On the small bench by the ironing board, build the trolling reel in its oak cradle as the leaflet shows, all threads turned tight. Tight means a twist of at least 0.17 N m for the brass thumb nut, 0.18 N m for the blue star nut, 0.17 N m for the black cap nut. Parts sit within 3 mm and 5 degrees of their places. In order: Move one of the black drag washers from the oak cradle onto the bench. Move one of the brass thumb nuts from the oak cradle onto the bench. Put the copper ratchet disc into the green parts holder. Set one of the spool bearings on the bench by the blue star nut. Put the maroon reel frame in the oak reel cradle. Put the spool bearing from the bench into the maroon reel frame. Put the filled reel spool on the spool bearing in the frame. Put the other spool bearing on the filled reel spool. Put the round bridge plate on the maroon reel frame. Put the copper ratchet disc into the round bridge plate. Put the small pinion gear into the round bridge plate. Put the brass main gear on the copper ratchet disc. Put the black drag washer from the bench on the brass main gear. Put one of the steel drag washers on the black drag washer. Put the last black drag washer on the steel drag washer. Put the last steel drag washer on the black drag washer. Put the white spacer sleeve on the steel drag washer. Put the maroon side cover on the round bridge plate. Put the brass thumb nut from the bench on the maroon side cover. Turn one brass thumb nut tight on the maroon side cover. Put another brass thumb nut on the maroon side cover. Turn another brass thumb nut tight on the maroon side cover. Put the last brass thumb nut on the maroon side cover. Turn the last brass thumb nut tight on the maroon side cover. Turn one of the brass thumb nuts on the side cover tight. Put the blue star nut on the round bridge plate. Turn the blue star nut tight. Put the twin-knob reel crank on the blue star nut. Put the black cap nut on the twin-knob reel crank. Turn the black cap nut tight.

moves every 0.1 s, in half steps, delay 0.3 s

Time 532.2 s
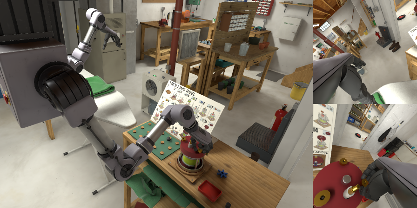C531 R564659424500600500600500494021t514532623i522566624m505570626r488541557l473539552e480648383 L434595591500600500427500432096t515512623i526395624m505394625r484394622l460398603e389609533

R500500498500432500500
R500500498500408500500
R498500500502406500500i500497500m500498500
R494500503502418500500t500499500i500501501m500498499r500499502l500500502
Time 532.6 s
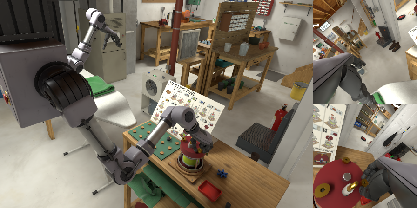C531 R564659424500600500599500512021t514532623i522566624m505569626r488541557l473539552e481648379 L434595591500600500427500432096t515512623i526395624m505394625r484394622l460398603e389609533

R493500505502446502500t501500501i500504501m500496499r500499510l500499507
Rt501501501m500495500r500499509
R491506508502492502500l500499505
Rt500503500i500502501m500495500
